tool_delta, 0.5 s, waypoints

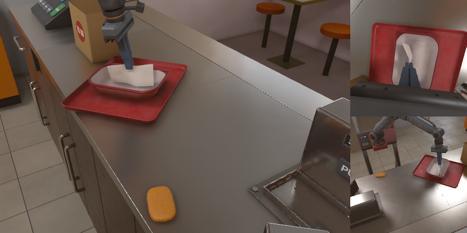R -151 461 991, 16 98 12, -28 16 -95, 2. Camera 550, 0 56 83, 100 -1 0

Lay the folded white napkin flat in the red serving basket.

R499538511528500504498
